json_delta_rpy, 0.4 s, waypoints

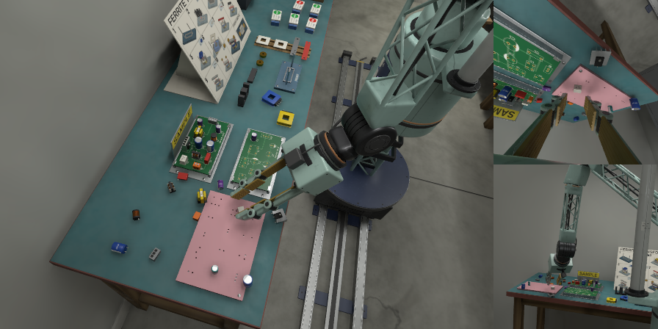R 471 695 61, 62 36 -70, -50 86 0, 47. Base. Camera 418 1045 772, 9 -54 -84, -96 -28 7

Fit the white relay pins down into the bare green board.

{"arm": {"position": {"x": -12.3, "y": -6.1, "z": -6.5}, "rotation": {"roll": 15.1, "pitch": -24.2, "yaw": -3.7}}, "base": {"forward": 0.0, "left": -0.2, "turn_left": 0.0}}
